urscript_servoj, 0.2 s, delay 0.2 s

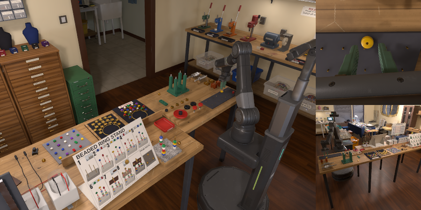R joints 32 40 80 0 60 -36, 474 -337 59, 0 0 -100, 7 -100 0, 33. Torso joints 407. Base. Camera -469 1263 1065, 61 -55 -56, -66 -75 1
servoj([0.5594, 0.7060, 1.3876, -0.0017, 1.0446, -0.6240])
rq_move(179)
set_torso([0.407])
set_base([0.000, 0.000, 0.0000])

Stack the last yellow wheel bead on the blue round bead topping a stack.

servoj([0.5559, 0.7028, 1.3936, -0.0017, 1.0420, -0.6205])
set_base([0.000, 0.000, -0.0001])
